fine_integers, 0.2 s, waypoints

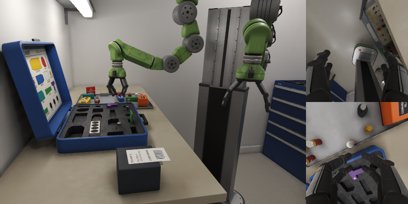R 341 -454 958, 0 1 -100, -40 92 1, 23, tips 18 -20 146, 18 20 146, -18 20 146, -18 -20 146. L 370 229 1026, 0 0 -100, 19 -98 0, 126, tips 18 74 147, 18 -74 147, -18 -74 147, -18 74 147. Base. Camera 1179 376 1225, -79 -55 -26, -58 82 3
34098,-45352,95803,-6404,30702,120,2325,1846,-1969,14645,1842,1956,14623,-1842,2011,14628,-1842,-1989,14643,36971,22935,102585,-31263,-3021,-3,12610,1842,7400,14657,1842,-7407,14654,-1842,-7406,14654,-1842,7408,14654,0,0,0

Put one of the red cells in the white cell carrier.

31980,-48408,94022,-4934,31041,37,2354,1846,-1936,14660,1842,1946,14628,-1842,2030,14623,-1842,-2000,14638,36974,22942,102584,-31247,-2990,6,12610,1842,7400,14657,1842,-7407,14654,-1842,-7406,14654,-1842,7408,14654,-15,-6,0
